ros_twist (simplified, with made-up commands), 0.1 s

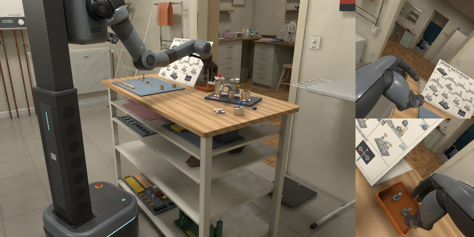R 641 -369 915, -1 0 -100, 100 8 -1, 43, tips 16 17 124, 26 76 125, 6 76 125, -13 40 66. L 588 358 1109, 19 -91 -38, -98 -21 0, 19, tips 17 -22 124, 26 -71 125, 6 -44 75, -13 -40 67. Base. Camera -808 -1313 1288, 73 60 -34, 63 -78 -1

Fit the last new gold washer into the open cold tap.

right_twist: {linear: {x: -0.077, y: 0.147, z: 0.071}, angular: {x: 0.03, y: 0.02, z: 0.17}}
right_gripper: {position: 0.043}
right_thumb: {thumb_x: 0.000, thumb_y: 0.000, thumb_z: 0.000}
right_index: {index_x: 0.000, index_y: 0.000, index_z: 0.000}
right_middle: {middle_x: 0.000, middle_y: 0.000, middle_z: 0.000}
right_ring: {ring_x: 0.000, ring_y: 0.000, ring_z: 0.000}
left_twist: {linear: {x: 0.000, y: 0.000, z: 0.000}, angular: {x: 0.00, y: 0.00, z: 0.00}}
left_gripper: {position: 0.019}
left_thumb: {thumb_x: 0.000, thumb_y: 0.000, thumb_z: 0.000}
left_index: {index_x: 0.000, index_y: 0.000, index_z: 0.000}
left_middle: {middle_x: 0.000, middle_y: 0.000, middle_z: 0.000}
left_ring: {ring_x: 0.000, ring_y: 0.000, ring_z: 0.000}
cmd_vel: {linear: {x: 0.000, y: 0.000}, angular: {z: 0.00}}
